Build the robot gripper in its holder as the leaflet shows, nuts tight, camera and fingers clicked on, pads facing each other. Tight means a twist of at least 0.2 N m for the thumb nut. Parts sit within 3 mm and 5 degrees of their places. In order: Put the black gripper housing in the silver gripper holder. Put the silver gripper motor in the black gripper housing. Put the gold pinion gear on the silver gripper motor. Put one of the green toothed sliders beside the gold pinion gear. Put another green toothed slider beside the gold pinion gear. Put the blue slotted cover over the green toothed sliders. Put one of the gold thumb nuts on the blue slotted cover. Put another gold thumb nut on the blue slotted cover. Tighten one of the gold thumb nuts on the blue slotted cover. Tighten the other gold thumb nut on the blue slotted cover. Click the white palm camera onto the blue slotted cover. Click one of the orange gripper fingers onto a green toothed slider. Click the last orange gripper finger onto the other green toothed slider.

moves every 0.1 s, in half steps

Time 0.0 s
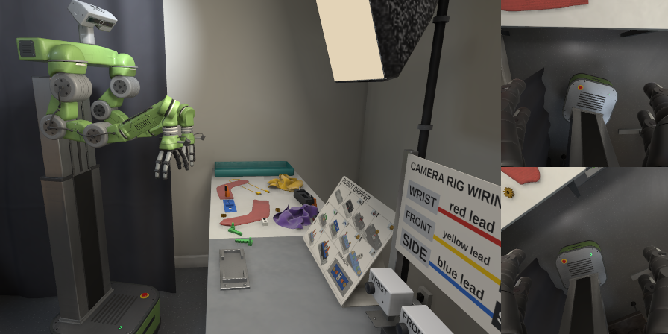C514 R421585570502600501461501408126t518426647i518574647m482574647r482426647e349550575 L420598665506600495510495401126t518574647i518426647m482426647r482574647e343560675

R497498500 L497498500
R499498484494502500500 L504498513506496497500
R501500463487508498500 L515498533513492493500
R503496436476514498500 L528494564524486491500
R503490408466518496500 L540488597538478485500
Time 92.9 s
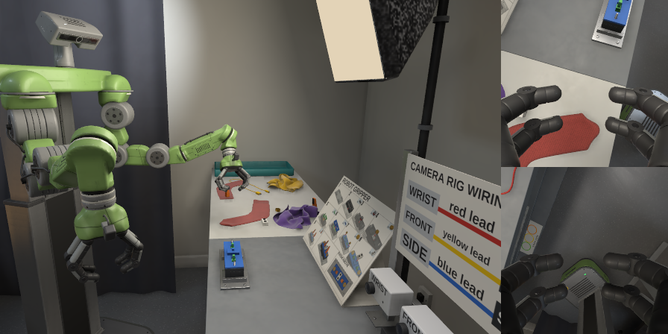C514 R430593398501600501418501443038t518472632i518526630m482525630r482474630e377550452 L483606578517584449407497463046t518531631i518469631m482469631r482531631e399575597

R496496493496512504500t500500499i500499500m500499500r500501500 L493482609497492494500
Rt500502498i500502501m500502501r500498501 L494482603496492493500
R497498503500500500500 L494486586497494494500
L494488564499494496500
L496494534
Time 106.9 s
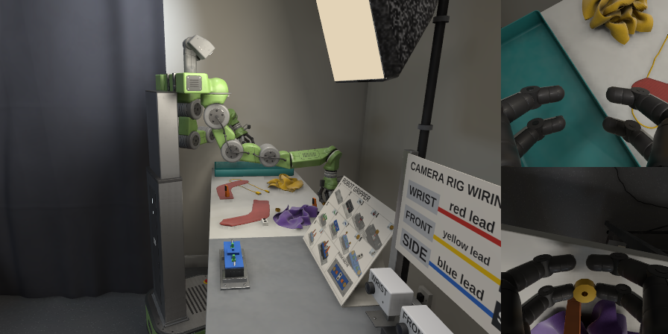C514 R596640632501600500534500406010t518484629i518511628m482518631r482481631e519577621 L496603788550584478452506413040t518528630i518473630m482472630r482528630e431573736

R492406500504492499500m500497500r500504500 L489508483527546502500t500498500i500504499m500505499r500496499
R486416500510482493500m500496499 L489510480528552503500t500496499i500509498m500509498r500491498
R479434498516470488500r500505499 L488510479528556503500t500501500i500501500m500501500r500499500
R473452498519460485500m500495498r500505498 L486510477530556502500t500501500i500498501m500497501r500503501
R469460499522452482500m500494498r500506498 L486512477528558503500t500502501i500495502r500505502
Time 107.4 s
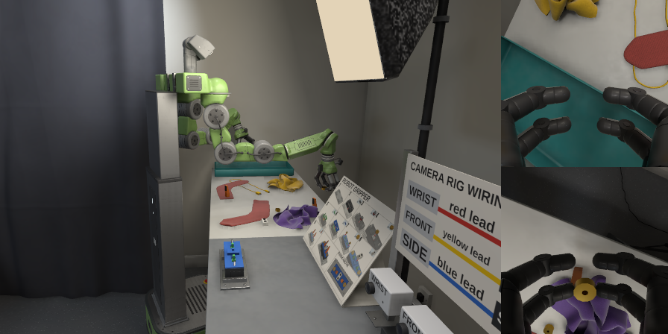C514 R592620633509599511553505415016t518484631i518516631m482519632r482482632e512574618 L493606783538590480417524450033t518526630i518477629m482477630r482523630e432575733

R467458501524448479500r500506497 L488510479527558505500
R467458501526448481500m500493497r500507497 L488510479524560505500
R469460499526448481500r500507496 L488512479523560506500e505500485
R470460501524450479500 L488512479521560505500
R472462499523452481500m500492496r500507496 L488512479521560505500
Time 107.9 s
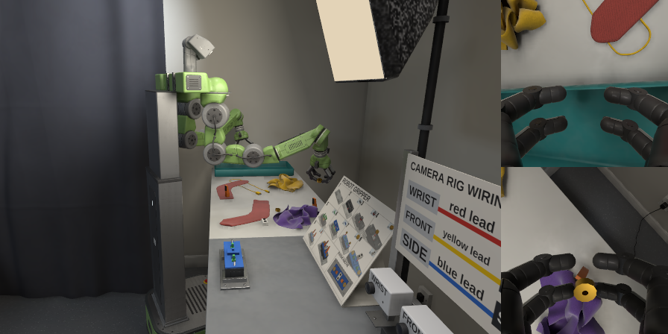C514 R584609634516591539587506451016t518484631i518516631m482518632r482482631e501577612 L489610778524596485404525508036t518526630i518474631m482474630r482526631e433577728

R475468499520458483500r500508496 L488510479520560506500
R480474500517464486500 L488510479518560507500e500500480
R484480501513474490500m500491496 L488512479517562509500e500498480
R489486500510482493500 L488510479514562509500
R492492500506490497500r500509496 L488512479514560509500
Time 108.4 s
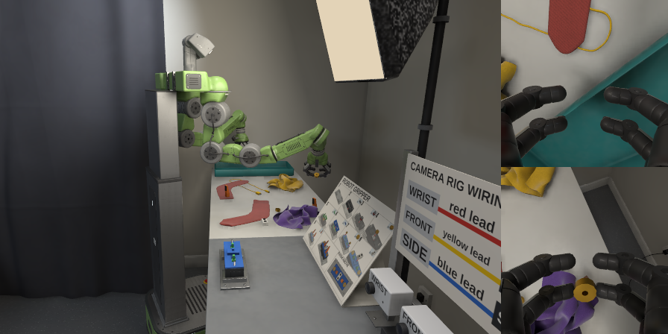C514 R580603635513583554597500477016t518484631i518516631m482518631r482482631e499576609 L486613773511599491420514559036t518526630i518474631m482474630r482526631e433579723

Rm500490495 L489510480514558509500
Rr500510495 L489510483511552509500
L489508486508542506500
Rm500490495 L492504489506532506500
Rm500489495 L493502493504522504500
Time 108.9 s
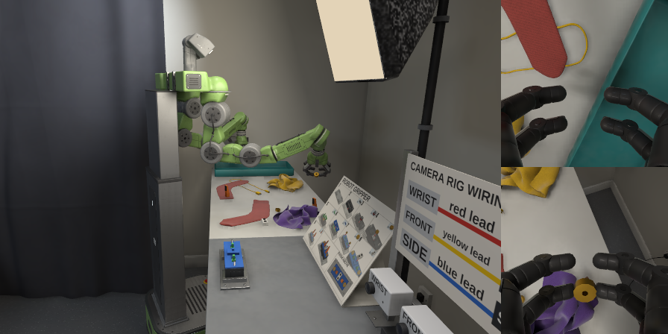C514 R579602634512582556598500480016t518484631i518516631m482518631r482482631e499575608 L484615768501600499458501591036t518526630i518474631m482474630r482526631e432581718

Rr500511495 L496502496
L497502497500504500500
Rm500488495e517532498
Re517532498
Rm500488494r500512494
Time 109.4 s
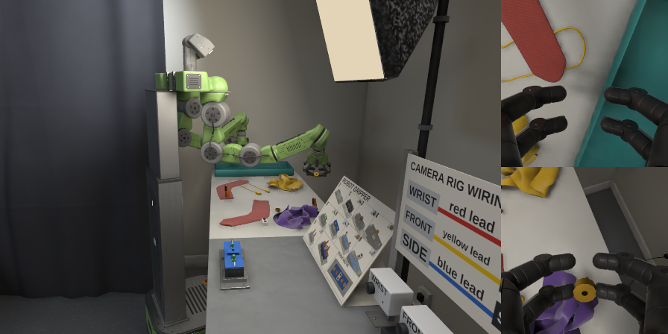C514 R579602635512582556598500480016t518484631i518516631m482517631r482482631e499575608 L483616767500600500463500593036t518526630i518474631m482474630r482526631e431581718

hold
Rm500488494 B499500499
Rr500513494 B492501491
Rm500487494 B480502477
B466504461
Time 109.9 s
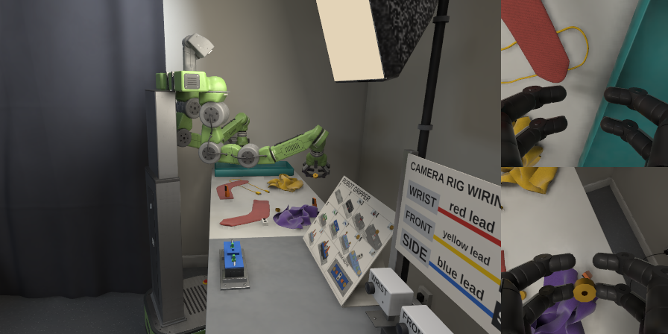C514 R577603629513582555597501476016t518484631i518516631m482517631r482482631e494575604 L485617765499600499466501594036t518526630i518474631m482474630r482526631e430581716

B453506448
B445508439
Rr500514493 B442509435
B442509435
Rm500486494 B447508440
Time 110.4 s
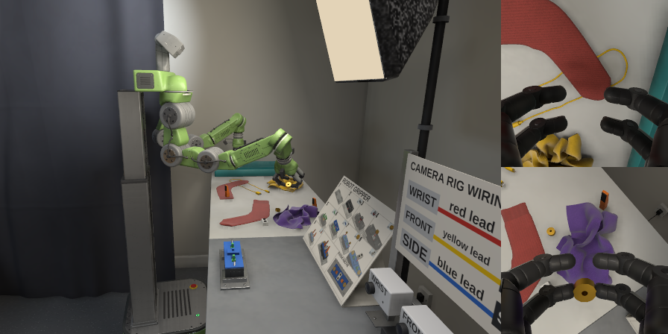C514 R538602585526582552589500455016t518484631i518516631m482517631r482482631e455575580 L479615738500600500488500599036t518526630i518474631m482474630r482526631e417581703

Rm500486493 B456507449
Rr500515493 B468505463
R506502503 B481502479
B494498490
Rm500485493 B500491485
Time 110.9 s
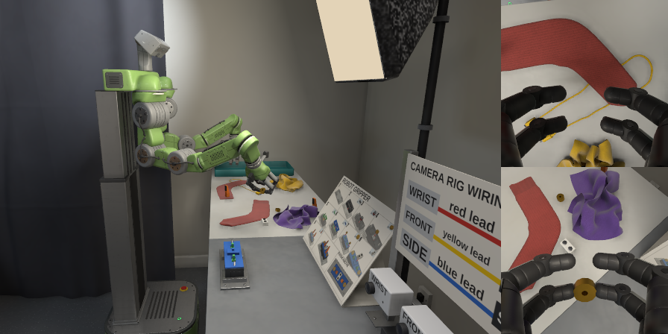C514 R515601567532582548583500445016t518484631i518516631m482517631r482483631e433575571 L475615725500600500500500600036t518526630i518474631m482474630r482526631e410581698

Rr500515492 B500482470
B498472455
B497465443
Rm500485492r500516492 B496460435
B495459433
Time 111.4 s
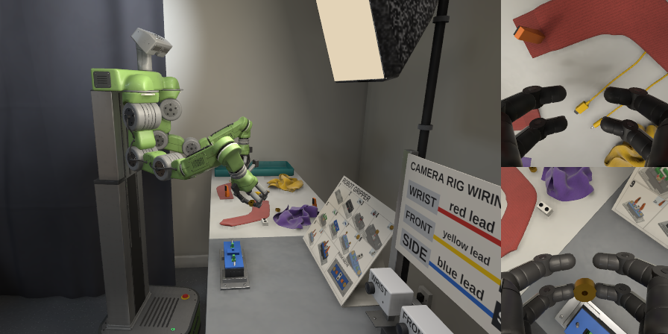C514 R502602526539582542572500431016t518484631i518516631m482517631r482483631e420575546 L490616690500600500518500598036t518526630i518474631m482474630r482526631e420581675

Rm500484492 B496461436
B497467443
B498474454
B499482470
B499492486
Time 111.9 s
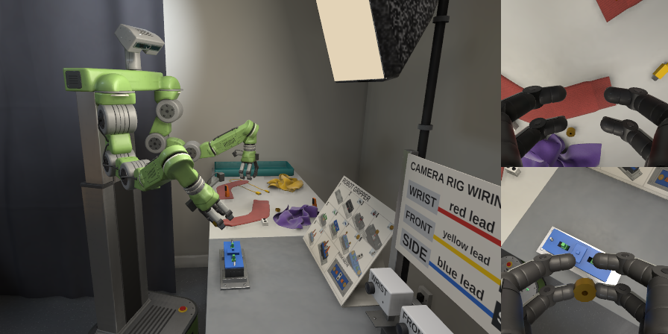C514 R478602487547582534558500418016t518484631i518516631m482517631r482483631e402575523 L498616650500600500536500593036t518526630i518474631m482474630r482526631e426581649

Rr500517492
Rm500483491r500517491
hold
hold
hold
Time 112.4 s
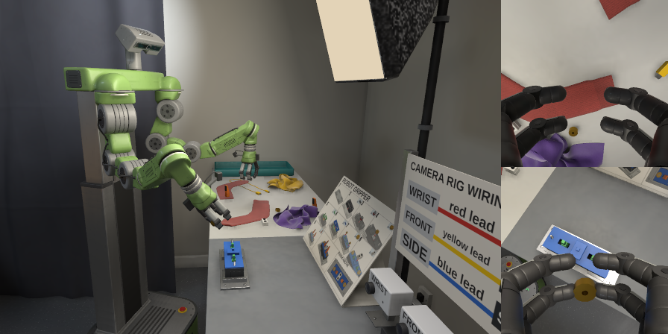C514 R477602487547582533558500418016t518484631i518516631m482517631r482483631e401575522 L498616650500600499537501593036t518526630i518474631m482474630r482526631e426581648

hold
hold
Rr500517491
Rm500482491
hold
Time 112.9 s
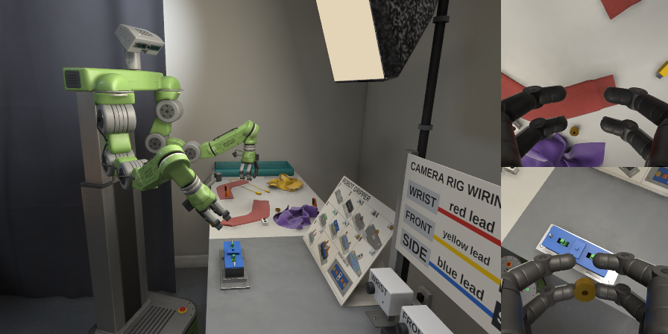C514 R477602487547582533557500418016t518484631i518516631m482517631r482483631e401575522 L498616649500600500537500593036t518526630i518474631m482474630r482526631e426581648

hold
hold
Rm500482490r500518490 L519506488
L542516474e541500491
L564524463e555492486
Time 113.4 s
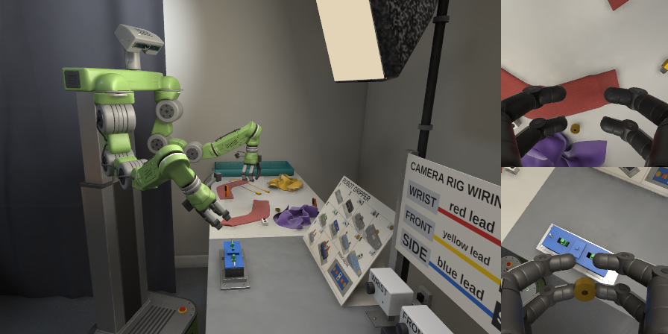C514 R477602487547582533557500418016t518484631i518516631m482517631r482483631e401575522 L502617646499600500537501593036t518526630i518474631m482474630r482526631e430581648

L576528455e563488484
Re501498499 L582530452e570496480
L580530451500498497500
L575530453
L566532459
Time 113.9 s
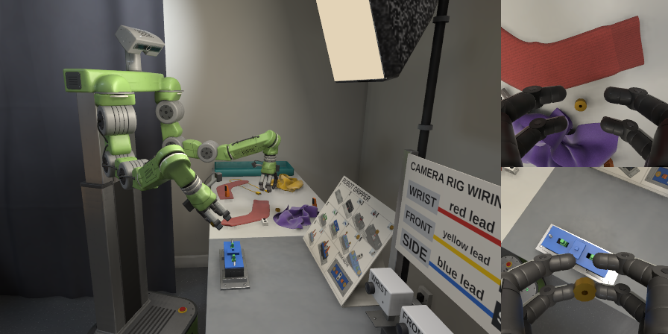C514 R477602487547582533557500418016t518484631i518516631m482517631r482483631e401575522 L522625635498600500536501593036t518526630i518474631m482474630r482526631e449579643

L542538474
L516540490
Rr500519490 L501526499
hold
hold
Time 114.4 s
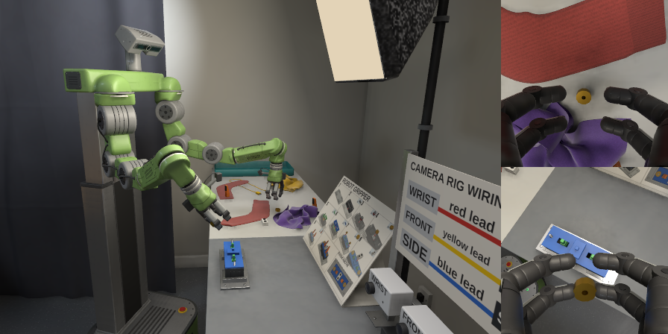C514 R477602487547582533557500418016t518484631i518516631m482517631r482483631e401575522 L530634630499600500536500593036t518526630i518474631m482474630r482526631e454581641

Rm500481489r500519489
L499502501
L499520501
L499538501
L499548501499498499500
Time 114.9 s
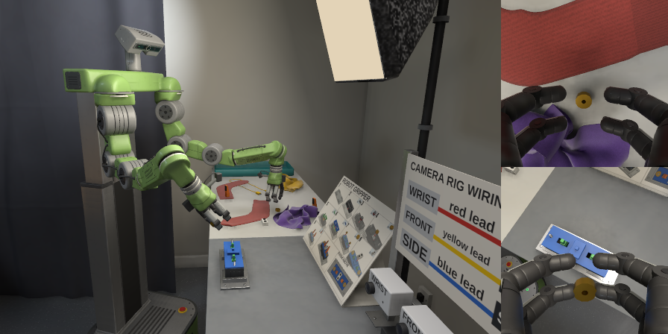C514 R477602487547582533557500418016t518484631i518516631m482517630r482483631e401575522 L530637630499600500536500593036t518526630i518474631m482474630r482526631e454582641

L497550500
L497544500
L497534500
L499524501
L499516501t500495500i500503500m500503500r500497500
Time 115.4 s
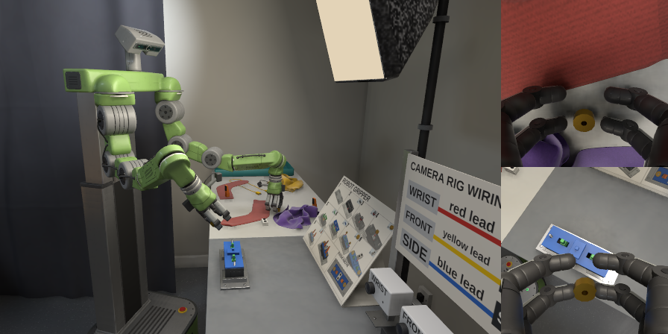C514 R477602487547582533557500418016t518484631i518516631m482517630r482483631e401575522 L530649630500600499535501594036t518526630i518474631m482474630r482526631e453587641

L499508501t500493500i500505500m500505500r500495500
Lr500495500
Li500505500m500505500r500495500
Li500505500m500505500r500495500
Lt500499500m500505500r500495500
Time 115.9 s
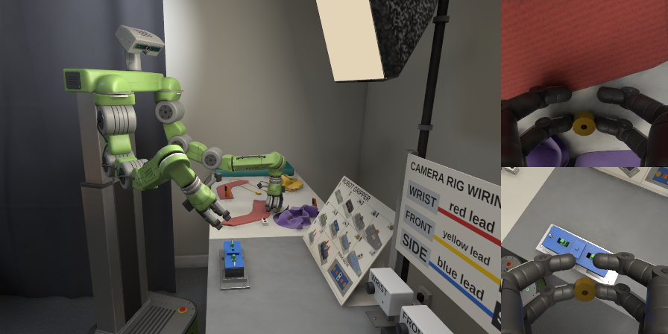C514 R477602487547582533557500418016t518484631i518516631m482517630r482483631e401575522 L530650630500600499535501594023t518519630i518481630m482480631r482520631e453587641

Lt500498500i500503501m500500501r500499500
Lt500497500m500499500
Lt500499499i500503499m500505498r500495498
Rr500519488 Lt500498498i500506497m500509496r500491496
Lt500497498i500508496m500512495r500489495
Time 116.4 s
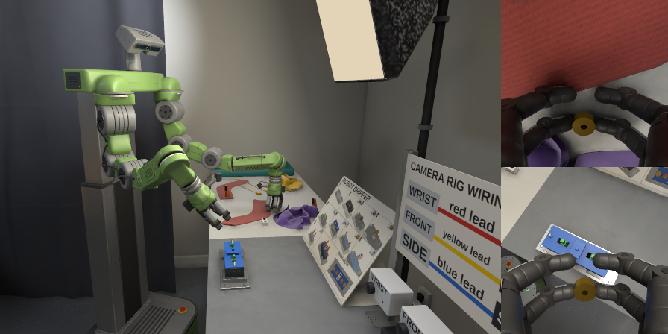C514 R477602487547582533557500418016t518484631i518516631m482517630r482483630e401575522 L530650630500600499535501594016t518517630i518485629m482481631r482518631e453587641

Rm500480489 Lt500496498
Rr500519489 Lt500497499r500489496
Li500502500
L499494501t500503503i500493504m500502500r500498500
R497500506496492498500 L497474500m500503500
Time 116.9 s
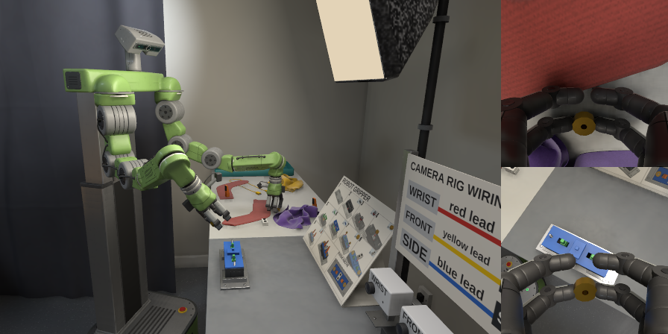C514 R477602487547582533557500418016t518484631i518516631m482517630r482484630e401575522 L530650630500600499535501594007t518513628i518491627m482482631r482518631e453587641

R498502510490482496500 L497448500r500497499
R500502514486472494500r500519490 L494422500500496500500m500504499
R498502518482462493500 L487410495500492500500m500505498r500496498
R500504523478454491500m500480488 L472416488500480500500r500495498
R499506525473448490500 L457432481501468501500m500506498
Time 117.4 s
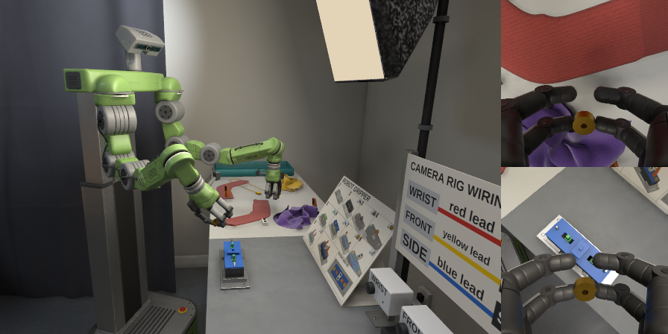C514 R477603490542584534578486439016t518484631i518516631m482517630r482484630e402576523 L527631629501600499528500596016t518516631i518484630m482481632r482519632e450581641

R501506527472446488500 L443460472500456503500r500494498
R501506527473444490500 L431484466500448503500m500507497
R501506527475444488500e508500503 L423498463500444503500r500493497e444506493
R501506527475444488500r500519491e505506511 L422500462499442501500m500507497
R499508528475444488500m500481489e505504511 L426500463499442501500r500492497e466500499
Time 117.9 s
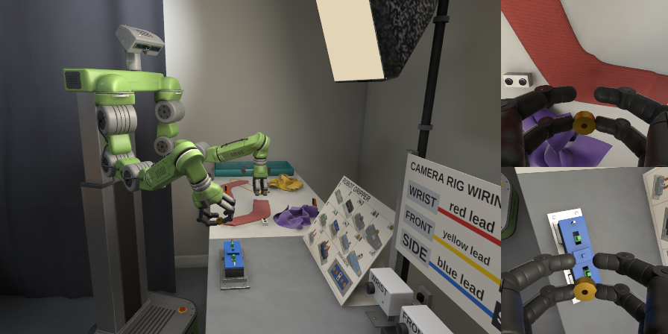C514 R478606497534588532594466492016t518484631i518516631m482516630r482484630e404578526 L509626619502600500481500598016t518516631i518484630m482482632r482518632e435580639

R499506528476442490500e504502507 L429500466500444503500m500508496e449494499
R501506527479442490500 L437500469499452501500r500492496e455496502
R501506527479442490500 L448500475499462501500r500492496e466504502
R501506527479442490500 L462502484500472503500m500509496r500491496e479506501
R501506527479442490500m500481490 L475500488500480503500r500491496e486502500
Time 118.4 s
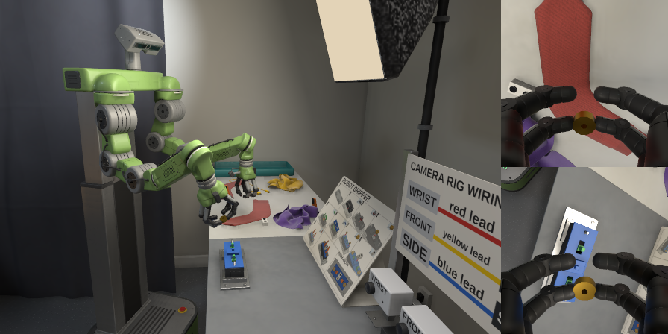C514 R478608504526592530578461549016t518484631i518516631m482516630r482484631e405581529 L494626612501600500444500583016t518516631i518484630m482482631r482518631e424581639

R501506527479440490500e506506506 L485500493499488501500e494502500
R501506527480440491500 Lr500490495
R501504527482442490500 L497498503500500500500m500510495
R499506528483440491500m500482490r500519489
R498508527482440493500 L499498501r500490495
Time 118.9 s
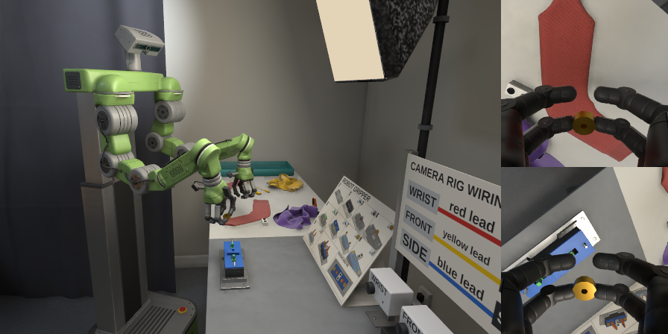C514 R478610511519595526534469588016t518484631i518516631m482516630r482484631e407583533 L492626611501600500440500580016t518516631i518484630m482482631r482518631e422581639

R501506527483440491500 Lm500511495r500489495
R501506527485440493500m500482491
R499506525485440493500
R499508528485438493500 Lr500488495
R499508528486438494500 Lm500512494
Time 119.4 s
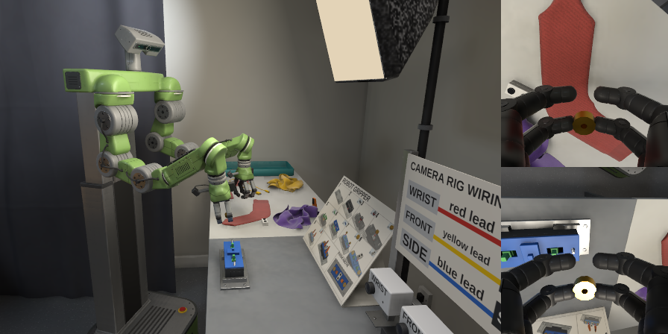C514 R478613518513597521478483596016t518484631i518516631m482516630r482484631e407583537 L492626610500600500440500580016t518516631i518484630m482482631r482518631e422581639

R501506527487438495500
R501506527489438494500m500482491r500518489 Lr500488494
R499506525489438494500
R498506527487438495500 Lm500513494
R499506528487438495500m500482491 Lr500487494
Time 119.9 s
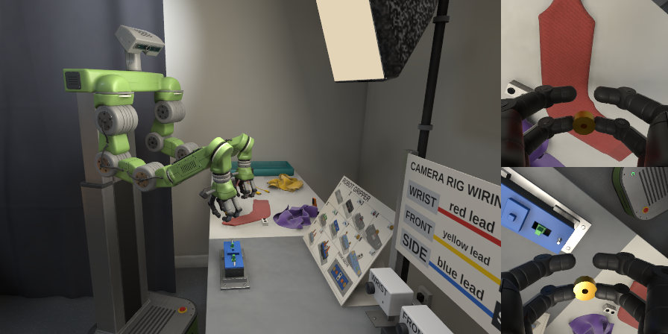C514 R479615525507599515427495568016t518484631i518516631m482516631r482484630e407582541 L492626610500600500440500580016t518516631i518484630m482482631r482517631e422581639

R499506528489438497500
R499506525490438498500 Lm500513494
R499506525492438497500m500482490r500517490
R501508527492438497500
R499508525490438498500r500517491 Lm500514493r500486493
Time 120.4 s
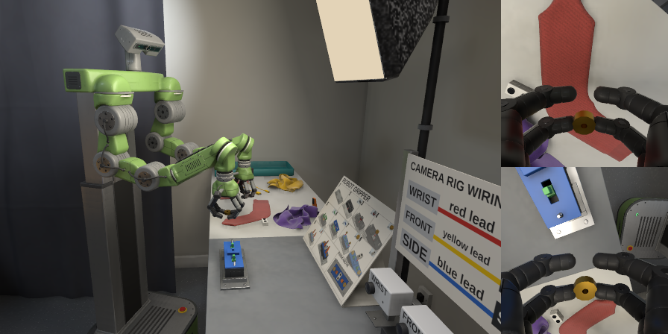C514 R479617532502600508401501516016t518484631i518516631m482516631r482484630e408583544 L492626611500600500440500580016t518516631i518484630m482483631r482517631e422581639

R499506525492440500500
R499506525493442501500m500483490
R500504523493448501500
R498504518494458500500
R498504513496468498500 Lm500515493
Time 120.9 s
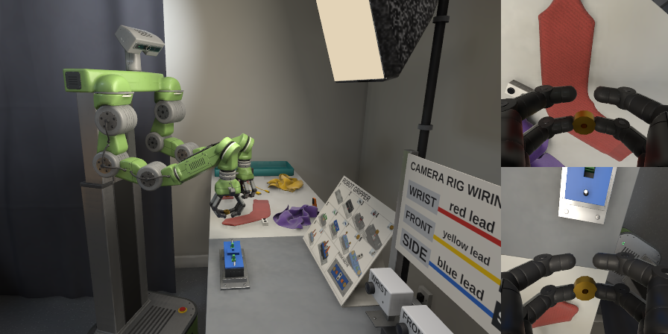C514 R479619537500600502405500469016t518484631i518516631m482516631r482484630e408584548 L492626611500600500440500580016t518516631i518484630m482483631r482517631e422581639

R497502508497478500500m500483490
R498498507499488499500 Lr500485493
Rr500516492
Lr500485492
hold
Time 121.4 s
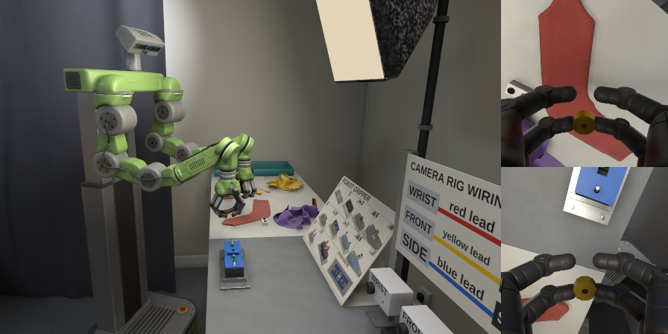C514 R479619539500600500410500456016t518484631i518516631m482516630r482484630e408585548 L492626611500600500440500580016t518516631i518484630m482483631r482517631e422581639

hold
hold
Lm500515492
Lr500484492 B500499501
Lm500516492 B500497501
Rm500484490 B500495502
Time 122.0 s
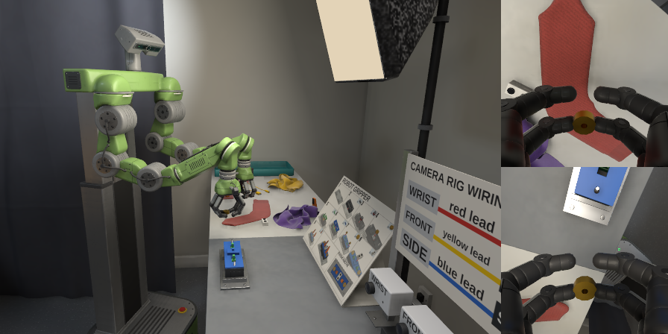C514 R479620539500600500410500456016t518484631i518516631m482516630r482484630e408585548 L492626611500600500440500580016t518516631i518484630m482483631r482517631e422581639

R497500497 B500494503
B501493503
Rm500484491 B501491503
Lr500484491 B500490504
B500490505
